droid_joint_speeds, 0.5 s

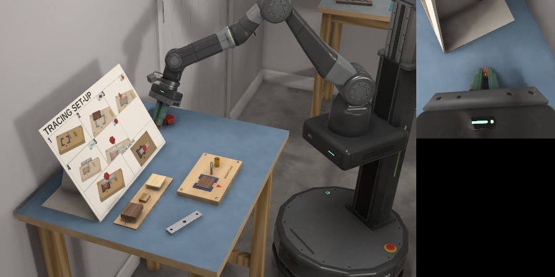R joints 21 52 60 24 49 -54, 714 -238 19, 44 16 -88, 35 -94 0, 11. Torso joints 357. Base. Camera 1332 1294 1030, -39 -74 -55, -88 47 0

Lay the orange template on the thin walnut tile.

[-0.02, -0.05, 0.00, -0.04, 0.03, 0.09, 0.94, 0.000, 0.000, 0.000, 0.000]
